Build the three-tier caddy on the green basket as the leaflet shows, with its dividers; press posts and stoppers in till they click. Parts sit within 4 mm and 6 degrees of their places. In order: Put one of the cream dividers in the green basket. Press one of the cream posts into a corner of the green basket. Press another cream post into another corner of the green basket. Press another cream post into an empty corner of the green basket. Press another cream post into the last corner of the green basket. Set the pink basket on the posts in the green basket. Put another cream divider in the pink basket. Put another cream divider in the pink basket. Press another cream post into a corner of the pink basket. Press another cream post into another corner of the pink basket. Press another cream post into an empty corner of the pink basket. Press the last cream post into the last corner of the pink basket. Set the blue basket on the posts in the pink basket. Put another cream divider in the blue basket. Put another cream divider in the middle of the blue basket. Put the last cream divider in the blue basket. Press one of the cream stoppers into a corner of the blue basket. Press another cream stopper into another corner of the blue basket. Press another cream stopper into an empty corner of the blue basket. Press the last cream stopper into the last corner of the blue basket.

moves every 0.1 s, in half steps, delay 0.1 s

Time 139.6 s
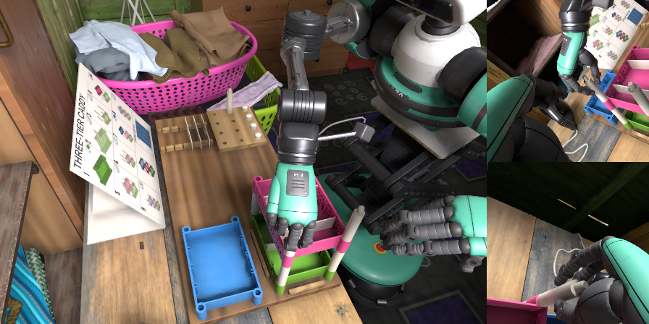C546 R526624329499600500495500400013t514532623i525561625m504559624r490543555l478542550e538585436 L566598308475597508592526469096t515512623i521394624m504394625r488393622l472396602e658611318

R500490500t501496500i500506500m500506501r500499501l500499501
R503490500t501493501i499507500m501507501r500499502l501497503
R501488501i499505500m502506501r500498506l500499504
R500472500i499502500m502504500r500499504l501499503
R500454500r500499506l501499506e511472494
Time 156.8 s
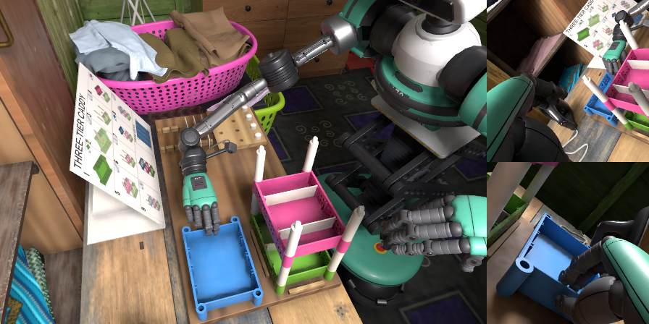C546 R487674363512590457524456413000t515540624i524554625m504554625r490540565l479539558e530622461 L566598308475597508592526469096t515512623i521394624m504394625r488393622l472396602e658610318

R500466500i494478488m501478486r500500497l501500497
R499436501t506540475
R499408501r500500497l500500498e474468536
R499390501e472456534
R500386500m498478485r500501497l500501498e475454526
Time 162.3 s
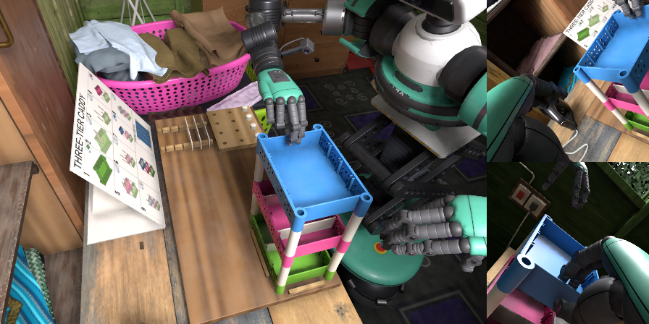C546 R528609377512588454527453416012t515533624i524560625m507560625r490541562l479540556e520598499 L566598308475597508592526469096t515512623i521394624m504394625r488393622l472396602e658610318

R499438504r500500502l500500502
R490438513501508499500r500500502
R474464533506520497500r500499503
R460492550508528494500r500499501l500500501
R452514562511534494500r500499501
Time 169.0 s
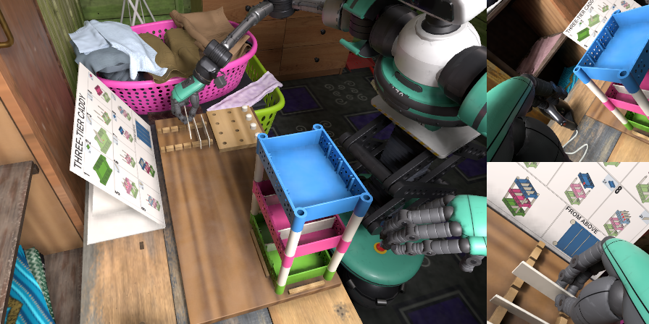C546 R463659455500600500404500471000t515539624i524553625m506552625r491540560l479539554e535598532 L566598308475597508592526469096t515512623i521394624m504394625r488393622l472396602e658610318

R515388479501492499500e499470501
R522390468501486499500e493472493
R530398457503482500500r499501499l500501499
R536402448501480501500
R541412440501476501500
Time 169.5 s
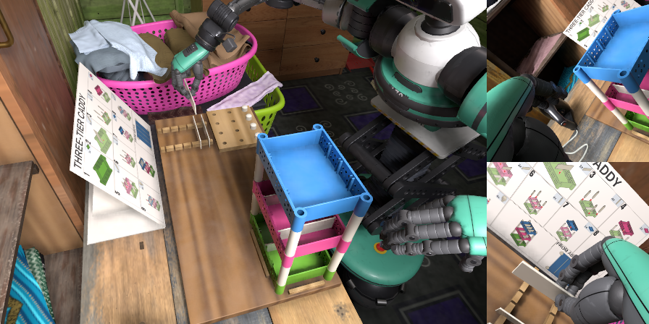C546 R470629446499600501409500459000t515539624i524553625m506552625r490541557l479541552e533590530 L566598308475597508592526469096t515512623i521394624m504394625r488393622l472396602e658611318

R545418433501472499500m500494497r500501499l500501499
R551426427501470499500
R552432423503468500500e477472458
R556438418503466500500
R558444417503466500500
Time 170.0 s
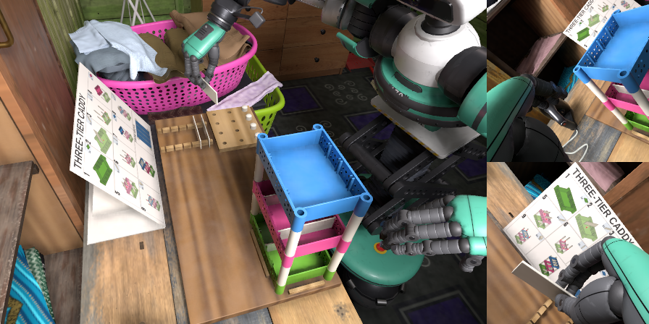C546 R483610427499600503423501436000t515539624i524553625m507552625r490542556l478542551e527584520 L566598308475597508592526469096t515512623i521394624m504394625r488393622l472396602e658610318

R559452415500466500500
R559456413501464501500
R561460411501464501500e482474432
R565462410503462500500e484474427
R565464410501462499500e489474425
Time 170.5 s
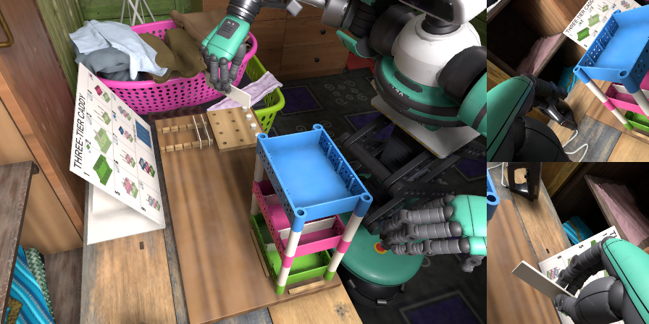C546 R498599404497600504447502415000t515539624i524553625m507552625r490542556l478542551e522578502 L566598308475597508592526469096t515512623i521394624m504394625r488393622l472396602e658610318

R563470408501462499500
R562472410501464501500
R563472408501464501500
R566474408501462501500
R565476407500462500500e514484408
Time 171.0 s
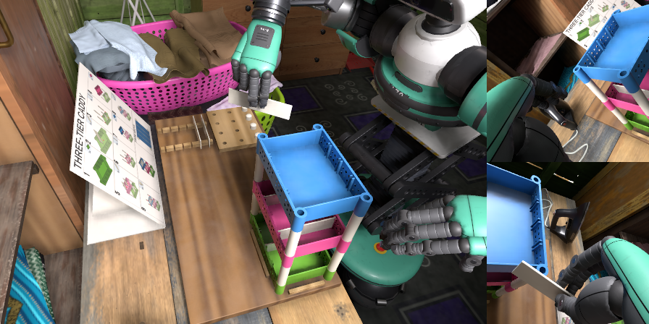C546 R515592380495600505479504402000t515539624i524553625m507552625r490542556l478542551e521574479 L566598308475597508592526469096t515512623i521394624m504394625r488393622l472396602e658610318

R565480407500462500500e521484409
R565484407500462500500e528486405
R568492407501462501500e535496403
R565500410501462501500e542498404
R555518423500468500500e538504420
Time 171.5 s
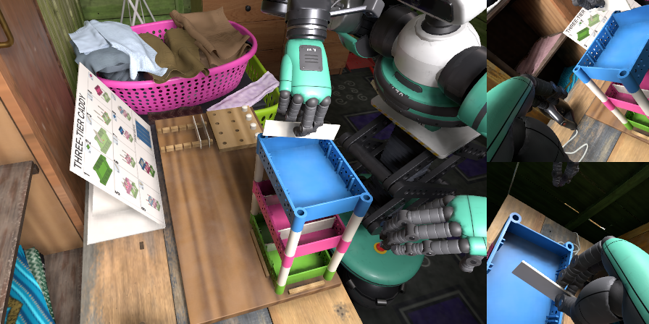C546 R531589356493600505513506401000t515539624i524553625m507552625r490542556l478542551e529571454 L566598308475597508592526469096t515512623i521394624m504394625r488393622l472396602e658610318

R541532440500476500500
R523536464499486501500
R510528484499494501500
R503516497
R501504501
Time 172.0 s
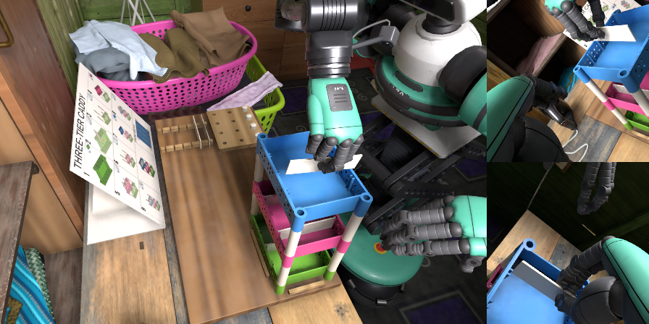C546 R537596347492600505525507403000t515539624i524553625m507552625r490542556l478542551e533574446 L566598308475597508592526469096t515512623i521394624m504394625r488393622l472396602e658610318

hold
hold
R500508494504494499500
R500516489507490498500e516498474
R503518489506492500500e514494480
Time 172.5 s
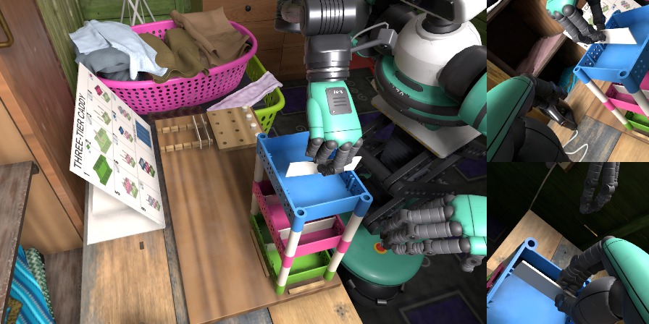C546 R537598346493600507528509405000t515539624i524553625m507552625r490542556l478542551e535574443 L566598308475597508592526469096t515512623i521394624m504394625r488393622l472396602e658610318

R503514491e507488493
R504508496e503488500
R504508499500498500500e501494501
R501510499501496496500e501502499
R499512499501496493500e501502496
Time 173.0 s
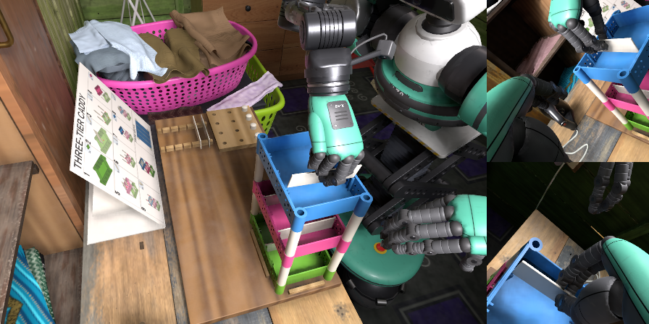C546 R538601344493599508531510405000t515539624i524553625m507552625r490542556l478542551e536572443 L566598308475597508592526469096t515512623i521394624m504394625r488393622l472396602e658610318

R496512499498498493500e497502503
R496512501494498492500e489508512
R497510503496500493500e490508507
hold
hold
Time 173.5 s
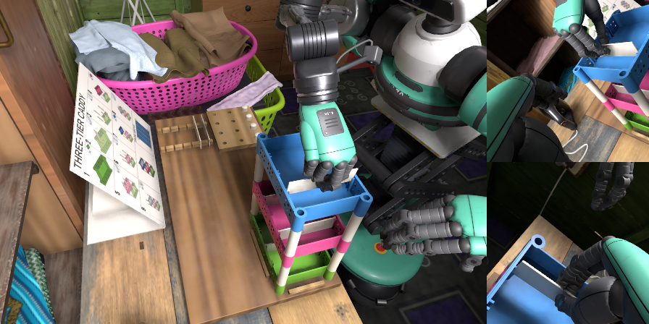C546 R537604344499600506532506406000t515539624i524553625m507552625r490542556l478542551e535573444 L566598308475597508592526469096t515512623i521394624m504394625r488393622l472396602e658610318

hold
hold
hold
R500504503493500499500
R500508506486500497500
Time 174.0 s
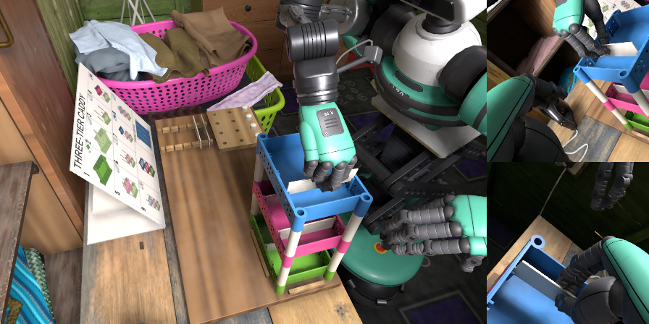C546 R537604344499600504532504405000t515539624i524553625m507552625r490542556l478542551e534574445 L566598308475597508592526469096t515512623i521394624m504394625r488393622l472396602e658610318

R497516509484500496500
R497518506487500496500
R500520503491500497500
R501516501496500499500
R501514501
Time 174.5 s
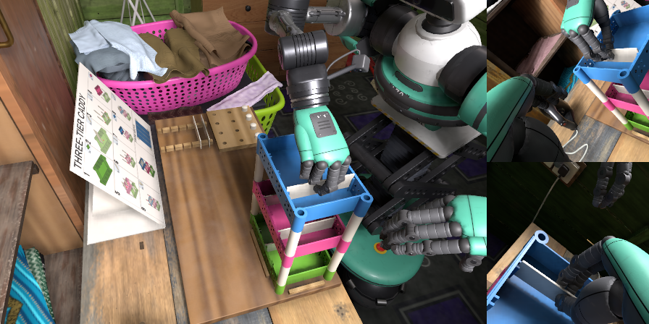C546 R537609345502600495532495405000t515539624i524553625m507552625r490542556l478542551e529579451 L566598308475597508592526469096t515512623i521394624m504394625r488393622l472396602e658610318

R499512501
hold
hold
hold
Rt501506498i499498499m499497499
Rt500499500i500499500m500499500
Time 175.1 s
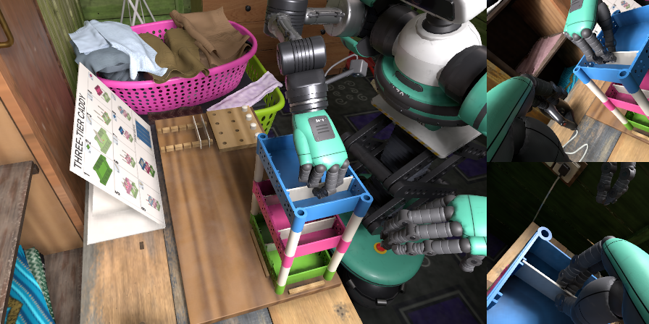C546 R537610345502600495532494406000t515539624i524553625m507552625r490542556l478542551e528580451 L566598308475597508592526469096t515512623i521394624m504394625r488393622l472396602e658610318

Ri500501500m500501500
Rt500499500i500502500m500502500
Rt500498500i500503500m500503500
Rt500497500i500503500m500503500
Rt500496500i500503500m500504500
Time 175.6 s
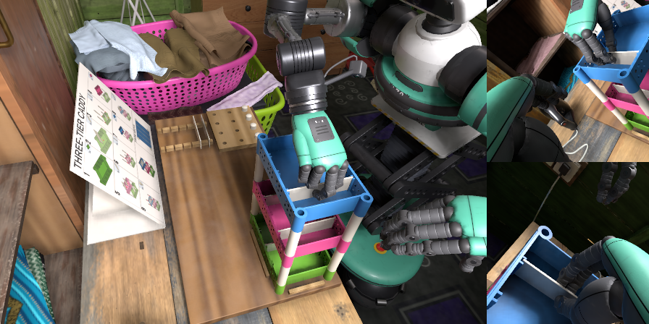C546 R537610345502600495532495406004t515537624i524556625m507555626r490542556l478542551e528580451 L566598308475597508592526469096t515512623i521394624m504394625r488393622l472396602e658610318

Rt500498500i500503500m500505500r500499502l500500503
Rt500499500r500499506l501498505
Rr500499505l500499503
R501492501t500499500l501498505
R501478501r500500502l500499504
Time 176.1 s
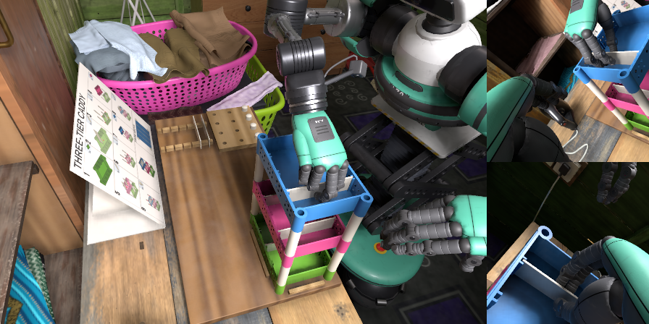C546 R537610345502600495532495406011t515534624i524560625m507561626r490541561l478540556e528580451 L566598308475597508592526469096t515512623i521394624m504394625r488393622l472396602e658610318

R501452501r500500502l501499503
R500424503r500500502l500500502e513464496
R490414519500508500500r500500502e506456511
R473426546500520500500r500500502l500500501e489460543
R456450572500530500500r500500502e474470573
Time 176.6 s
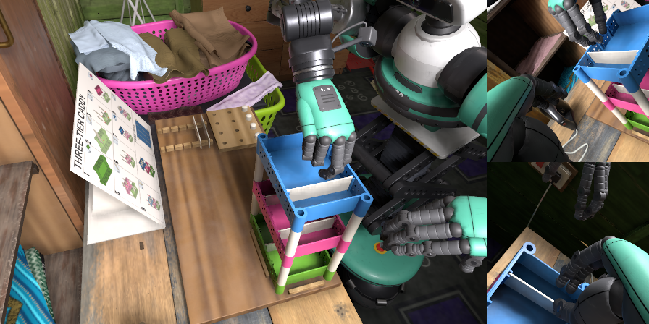C546 R535593349501600495526494404012t515533624i524560625m507561626r490541565l478539560e529572454 L566598307475597508592526469096t515512623i521394624m504394625r488393622l472396602e658611318

R446478587501534499500e469482593
R445502594501538499500e469494604
R444516593501538499500e476496602
R444524593501538499500
R444528593504538499500
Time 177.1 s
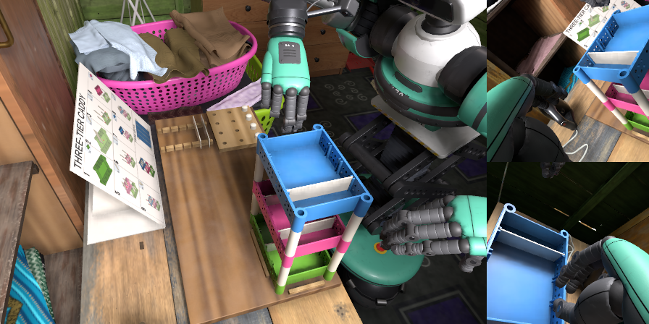C546 R522593370501600494497494400012t515533624i524560625m507561626r490541566l479539560e523569475 L566598308475597508592526469096t515512623i521394624m504394625r488393622l472396602e658611318

R445532594503538500500
R445536592503538500500e503510589
R447538590503538500500e509510586
R447538590503538500500e513510579
R447544590503536497500
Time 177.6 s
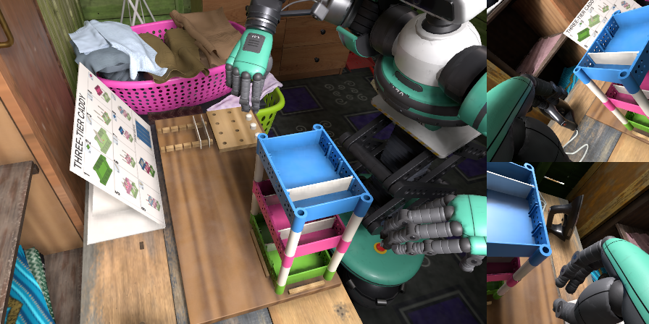C546 R506603396499600496460496408012t515533624i524560625m507561626r490541566l479539560e523573503 L566598308475597508592526469096t515512623i521394624m504394625r488393622l472396602e658611318

R445544589503536497500
R446544587503536500500
R448548586503536500500
R448550586503536500500e524520556
R448552586503536500500e526518553
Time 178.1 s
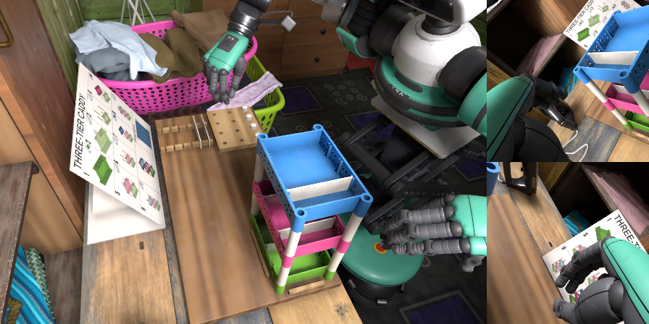C546 R493615419500600498433498426012t515533624i524560625m507561626r490541566l479539560e528580521 L566598308475597508592526469096t515512623i521394624m504394625r488393622l472396602e658611318

R449554584503534500500
R452558582503532500500
R453566580501532499500
R455570576501532499500
R456574572501530501500
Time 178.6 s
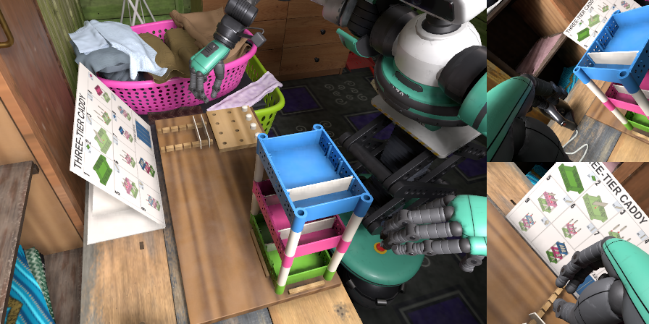C546 R480631440500600499414500449012t515533624i524560625m507561626r490541566l479539560e535586532 L566598308475597508592526469096t515512623i521394624m504394625r488393622l472396602e658610318

R457578567501528501500
R463584562501526501500
R468594553503522500500
R477594539501516499500e500512500
R484586526500512500500
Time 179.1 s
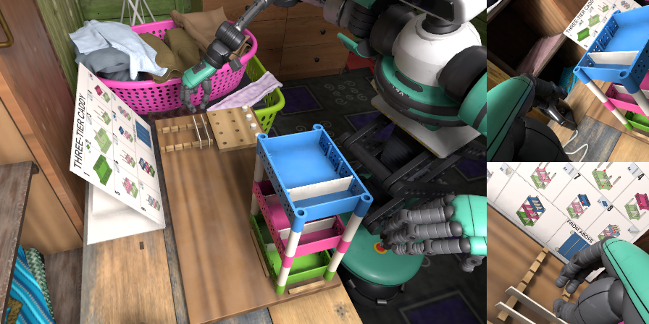C546 R471654455501600500405501468012t515533624i524560625m507561626r490541566l479539560e538592535 L566598308475597508592526469096t515512623i521394624m504394625r488393622l472396602e658610318

R492564514
R499546507
R500524503
R500510500
hold
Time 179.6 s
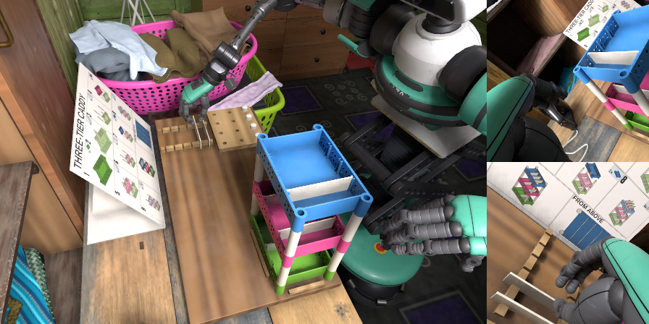C546 R470665457500600500404500471012t515533624i524560625m507561626r490541566l479539560e537594534 L566598308475597508592526469096t515512623i521394624m504394625r488393622l472396602e658610318

hold
hold
R501512499500502500500
R501528499
R500538500
R500536500
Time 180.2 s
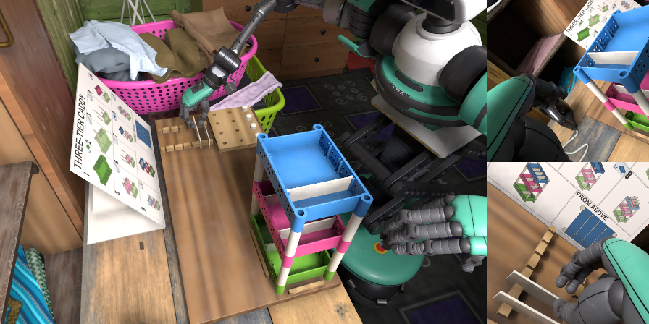C546 R470669457500600500404500472012t515533624i524560625m507561626r490541566l479539560e536594534 L566598308475597508592526469096t515512623i521394624m504394625r488393622l472396602e658610318

R500528500
R500520500
R500510500
hold
hold
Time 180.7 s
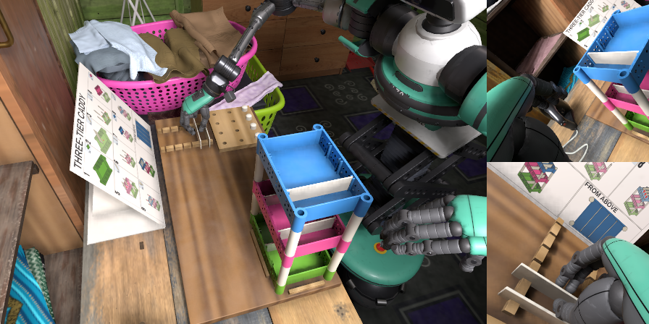C546 R470674457500600500404500472012t515533624i524560625m507561626r490541566l479539560e535596532 L566598308475597508592526469096t515512623i521394624m504394625r488393622l472396602e658610318

hold
Rt500504500i500496500m500494499
hold
Rt500504500i500496500m500495500
Rt500504500i500496500m500495500
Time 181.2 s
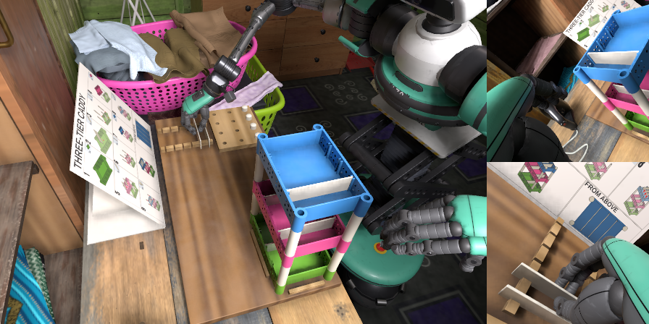C546 R470674457500600500404500472003t515537624i524556625m507555625r490541566l479539560e535596532 L566598308475597508592526469096t515512623i521394624m504394625r488393622l472396602e658610318

Rt500504500i500496500m500495500
Rt500502500i500496500m499498500
Rt500503499i499500500m499499499
Rt501508497i499498499m499497498r500500498l500500498
Rt501513495i498496498m500494497r500500497l501500497
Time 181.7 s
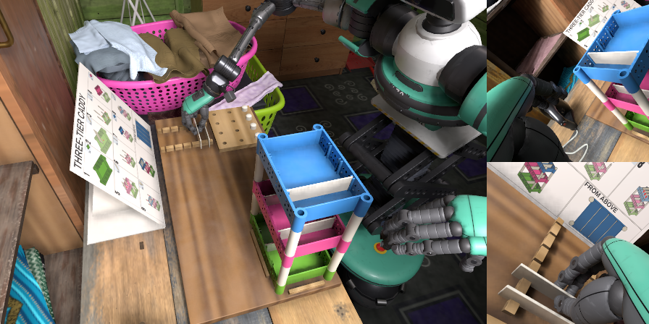C546 R470674457500600500404500472001t515538625i524554626m506553626r490541566l479539560e535596532 L566598308475597508592526469096t515512623i521394624m504394625r488393622l472396602e658610318

Ri499495498
R500490500i499494498m499493497r500500497l501501497
R500476500r500500497
R501452499l500500498
R504424496500498500500r500500497l500500498
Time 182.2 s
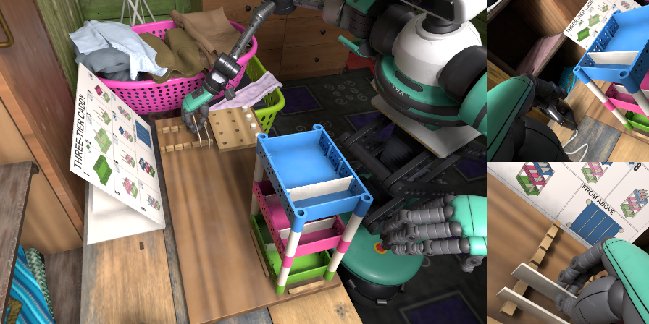C546 R470671457500600500404500472000t515539624i524553625m506553625r490541561l479540555e536596533 L566598308475597508592526469096t515512623i521394624m504394625r488393622l472396602e658610318

R507402490500496500500e509474511
R515392479500490500500t501512496m500494497r500501497l500501498e507472510
R522394466500484500500e501476501
R529400456503480500500e496478496
R536404446503476500500r499501498l500501498e488478486
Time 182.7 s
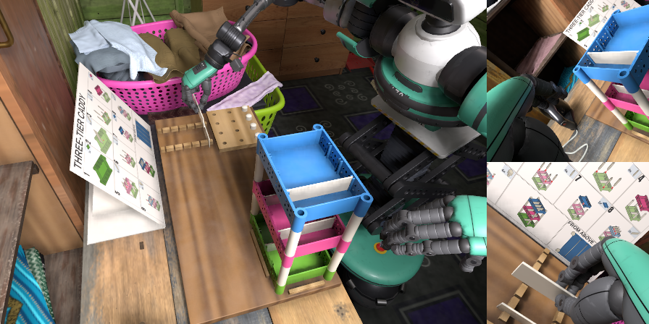C546 R473646451499600500407499464000t515539624i524553625m506553625r491541558l479541553e538590535 L566598308475597508592526469096t515512623i521394624m504394625r488393622l472396602e658611318

R540412438503472500500e484476479
R543418433501470499500e481470473
R547422428501468499500e478470468
R550428426503468500500
R549430423503466500500
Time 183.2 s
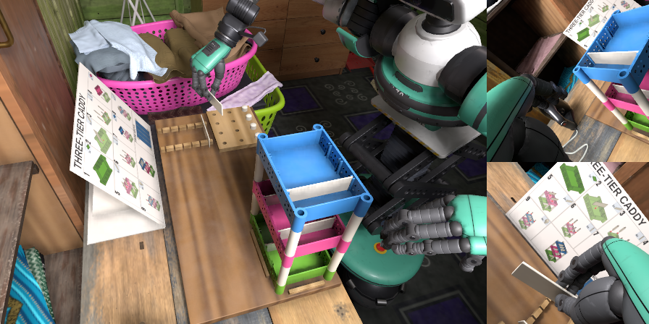C546 R484625435499600502419500441000t515539624i524553625m506553625r490542556l478542551e534584530 L566598308475597508592526469096t515512623i521394624m504394625r488393622l472396602e658611318

R551434421503464500500
R552438420501464499500
R554442418500464500500e478466442
R555444417501462501500e479466435
R556444415501462501500e483468431
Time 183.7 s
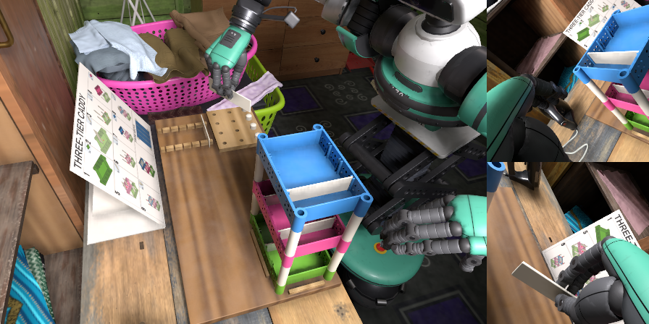C546 R499607412497600504445502417000t515539624i524553625m506553625r490542556l478542551e526574513 L566598308475597508592526469096t515512623i521394624m504394625r488393622l472396602e658610318

R556448415501462499500e483474425
R555450414501462499500e487474421
R556450413501462501500e491474414
R559454413501462501500e497476417
R559458413501460501500e501480409
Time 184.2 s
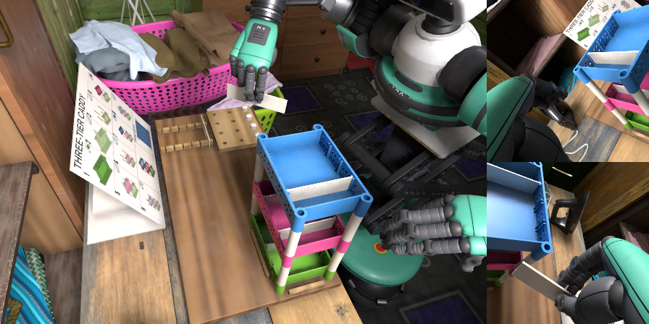C546 R513594389496600505476504403000t515539624i524553625m506553625r490542556l478542551e523567491 L566598308475597508592526469096t515512623i521394624m504394625r488393622l472396602e658610318

R556462413500460500500e505486408
R556468413501462499500e512488406
R558478414501462499500e518490403
R559490413501460501500e524498403
R552510423501464501500e521510418
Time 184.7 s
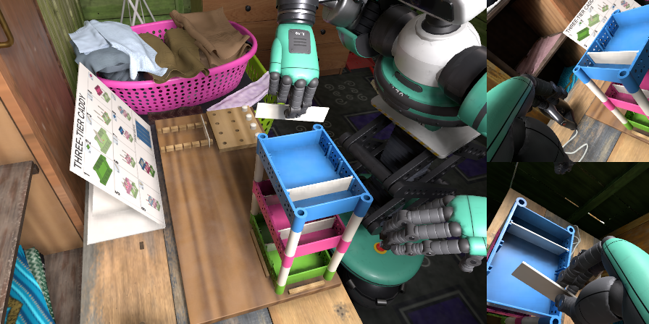C546 R528587366494600505512506401000t515539624i524553625m506553625r490542556l478542551e527564466 L566598308475597508592526469096t515512623i521394624m504394625r488393622l472396602e658610318

R538538440500474500500e513520440
R522542463499484499500e505518469
R511540486e496524487
R504524496499498501500e494516500
R500510500t500511496i498494497r500501500e497502503
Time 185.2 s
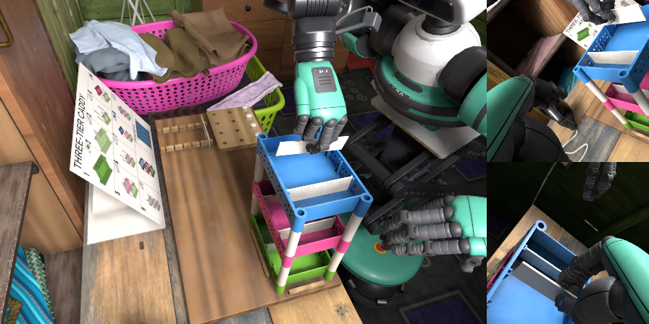C546 R534596357494600505525507403000t515539624i524553625m506553625r490542556l478542551e528568457 L566598308475597508592526469096t515512623i521394624m504394625r488393622l472396602e658611318

hold
hold
R501498501
hold
hold
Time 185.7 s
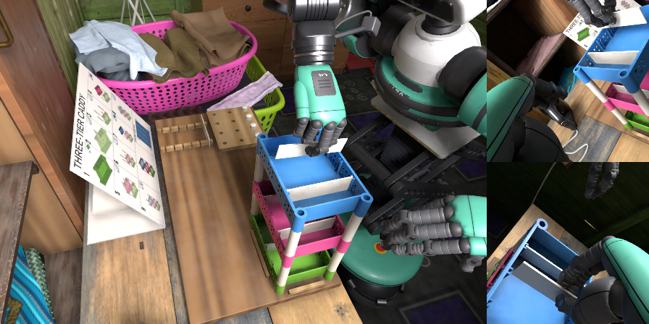C546 R534596357493600505525506403000t515539624i523553625m506553625r490543556l478542551e528569458 L566598308475597508592526469096t515512623i521394624m504394625r488393622l472396602e658611318

hold
R504506496501496501500
R507514490500494503500
R507518490
R503516494
R503512497
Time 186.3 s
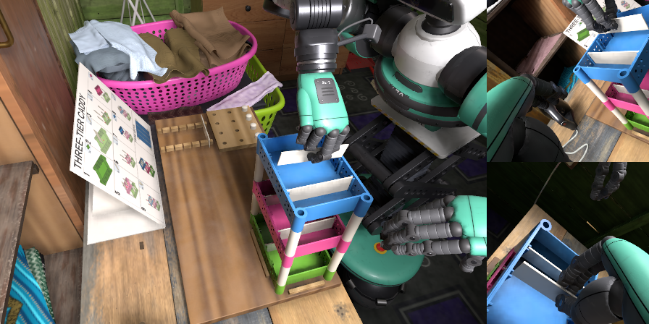C546 R535599355491600505528507404000t515539624i523553625m506553625r490543556l478542551e528570457 L566598308475597508592526469096t515512623i521394624m504394625r488393622l472396602e658611318

R504508499500498500500
R503508497500496497500
R500508497500496494500
R496512499498498490500
R496514501496498490500
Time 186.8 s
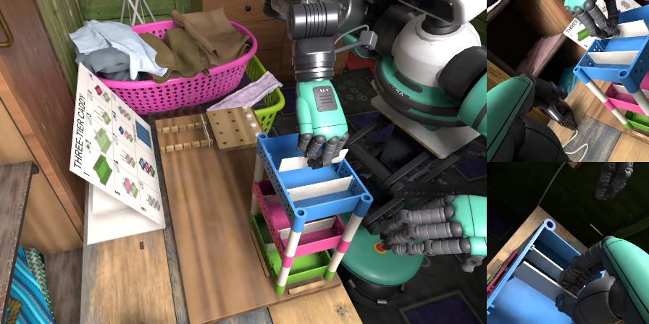C546 R535602355495600504530505405000t515539624i523553625m506553625r490543556l478542551e528573456 L566598308475597508592526469096t515512623i521394624m504394625r488393622l472396602e658611318

R496510501
R499504501
hold
hold
hold
